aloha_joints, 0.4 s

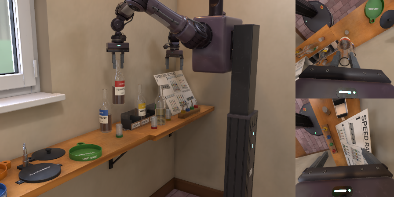R joints 136 55 -134 109 -78 21 56, 455 -309 313, 0 0 -100, 98 -17 0, 110. L joints 140 49 -131 106 -81 28 100, 465 286 366, 0 0 -100, 61 79 0, 30. Torso joints 800. Base. Camera -502 1476 496, 54 -82 -19, -84 -55 0
[2.441, 0.862, -2.292, 1.852, -1.420, 0.494, 1.743, 0.27, 2.371, 0.968, -2.345, 1.903, -1.355, 0.369, 0.979, 1.00, 0.800, 0.000, 0.000, 0.000]

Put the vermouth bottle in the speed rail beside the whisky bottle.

[2.480, 0.674, -2.178, 2.033, -1.282, 0.612, 2.207, 0.00, 2.371, 0.969, -2.345, 1.902, -1.355, 0.369, 0.979, 1.00, 0.800, 0.000, 0.000, 0.000]
